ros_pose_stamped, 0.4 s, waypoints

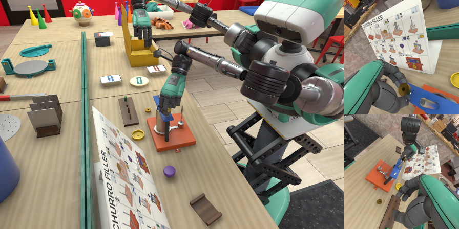R 532 -361 317, -1 0 -100, 4 100 0, 25, tips 15 27 124, 24 67 126, 6 68 125, -10 40 66, -21 39 60. L 532 -27 187, 2 2 -100, -65 -76 -3, 21, tips 15 -29 124, 24 -65 125, 6 -64 125, -10 -43 56, -22 -42 51. Base. Camera 736 607 690, -26 -74 -62, -95 30 4
right_pose: {position: {x: 0.5322, y: -0.3615, z: 0.3170}, orientation: {x: -0.020, y: -1.000, z: 0.000, w: 0.003}}
right_gripper: {position: 0.0255}
right_thumb: {thumb_x: 0.0148, thumb_y: 0.0268, thumb_z: 0.1241}
right_index: {index_x: 0.0242, index_y: 0.0667, index_z: 0.1256}
right_middle: {middle_x: 0.0061, middle_y: 0.0678, middle_z: 0.1253}
right_ring: {ring_x: -0.0097, ring_y: 0.0402, ring_z: 0.0660}
right_little: {little_x: -0.0213, little_y: 0.0391, little_z: 0.0597}
left_pose: {position: {x: 0.5322, y: -0.0275, z: 0.1873}, orientation: {x: -0.938, y: 0.347, z: -0.007, w: 0.014}}
left_gripper: {position: 0.0210}
left_thumb: {thumb_x: 0.0149, thumb_y: -0.0286, thumb_z: 0.1241}
left_index: {index_x: 0.0236, index_y: -0.0650, index_z: 0.1254}
left_middle: {middle_x: 0.0059, middle_y: -0.0642, middle_z: 0.1251}
left_ring: {ring_x: -0.0099, ring_y: -0.0429, ring_z: 0.0560}
left_little: {little_x: -0.0218, little_y: -0.0419, little_z: 0.0511}
base: {forward: 0.0000, left: 0.0000, turn_left: 0.000}

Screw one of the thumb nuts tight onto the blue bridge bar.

right_pose: {position: {x: 0.5322, y: -0.3614, z: 0.3171}, orientation: {x: -0.020, y: -1.000, z: 0.000, w: 0.003}}
right_gripper: {position: 0.0258}
right_thumb: {thumb_x: 0.0149, thumb_y: 0.0267, thumb_z: 0.1241}
right_index: {index_x: 0.0241, index_y: 0.0668, index_z: 0.1251}
right_middle: {middle_x: 0.0060, middle_y: 0.0680, middle_z: 0.1253}
right_ring: {ring_x: -0.0098, ring_y: 0.0397, ring_z: 0.0653}
right_little: {little_x: -0.0212, little_y: 0.0392, little_z: 0.0596}
left_pose: {position: {x: 0.5319, y: -0.0276, z: 0.1750}, orientation: {x: -0.938, y: 0.347, z: -0.007, w: 0.014}}
left_gripper: {position: 0.0060}
left_thumb: {thumb_x: 0.0169, thumb_y: -0.0455, thumb_z: 0.1192}
left_index: {index_x: 0.0227, index_y: -0.0554, index_z: 0.1227}
left_middle: {middle_x: 0.0055, middle_y: -0.0569, middle_z: 0.1221}
left_ring: {ring_x: -0.0100, ring_y: -0.0431, ring_z: 0.0558}
left_little: {little_x: -0.0215, little_y: -0.0419, little_z: 0.0512}
